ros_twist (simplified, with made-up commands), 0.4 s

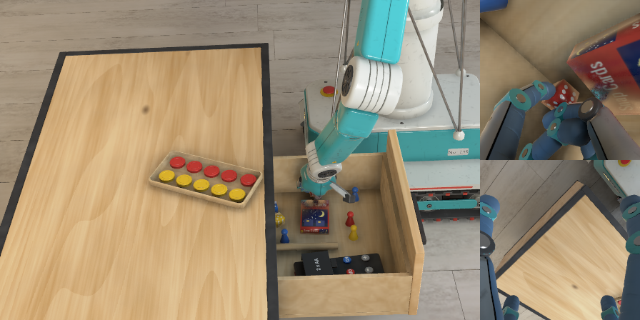R 413 -133 690, 0 0 -100, 0 100 0, 126, tips 0 -73 123, 72 0 123, 0 72 123, -72 0 123. L 234 287 199, 5 -52 -85, -5 85 -52, 0, tips 0 -11 108, 15 0 126, 0 16 80, -16 0 126. Camera 332 1707 1463, 4 -77 -63, -100 -1 -6

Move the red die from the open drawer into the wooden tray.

right_twist: {linear: {x: 0.000, y: 0.000, z: 0.000}, angular: {x: 0.00, y: 0.00, z: 0.00}}
right_gripper: {position: 0.126}
right_thumb: {thumb_x: 0.000, thumb_y: 0.000, thumb_z: 0.000}
right_index: {index_x: 0.000, index_y: 0.000, index_z: 0.000}
right_middle: {middle_x: 0.000, middle_y: 0.000, middle_z: 0.000}
right_ring: {ring_x: 0.000, ring_y: 0.000, ring_z: 0.000}
left_twist: {linear: {x: 0.022, y: 0.076, z: 0.191}, angular: {x: 0.00, y: 0.01, z: 0.10}}
left_gripper: {position: 0.000}
left_thumb: {thumb_x: 0.000, thumb_y: 0.000, thumb_z: 0.000}
left_index: {index_x: 0.000, index_y: 0.000, index_z: 0.000}
left_middle: {middle_x: 0.000, middle_y: 0.000, middle_z: 0.000}
left_ring: {ring_x: 0.000, ring_y: 0.000, ring_z: 0.000}
